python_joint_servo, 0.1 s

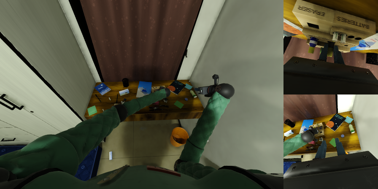R joints 9 -1 29 128 22 -95 -28, 666 -436 358, 73 10 -68, 14 -99 0, 29. L joints 47 -7 -73 49 -8 -60 -97, 932 -212 68, 76 11 -64, -14 99 0, 19. Torso joints 916. Base. Camera 141 -5 911, 65 0 -76, -1 -100 0
right.servo_j([0.155, -0.017, 0.499, 2.236, 0.387, -1.654, -0.483])
right.gripper.move(0.029)
left.servo_j([0.816, -0.118, -1.268, 0.853, -0.142, -1.053, -1.696])
left.gripper.move(0.019)
torso.move(0.916)
base.move(0.000, 0.000, 0.000)

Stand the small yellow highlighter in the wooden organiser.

left.servo_j([0.814, -0.125, -1.269, 0.835, -0.145, -1.042, -1.691])
left.gripper.move(0.034)
